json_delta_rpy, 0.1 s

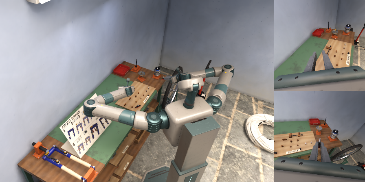R 662 -202 211, 79 25 -56, 30 -95 0, 11. L 661 207 212, 79 -24 -56, -29 -96 0, 26. Base. Camera -813 804 1568, 68 -33 -66, -39 -92 6

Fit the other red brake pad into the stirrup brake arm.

{"right": {"grip": 0.00}}
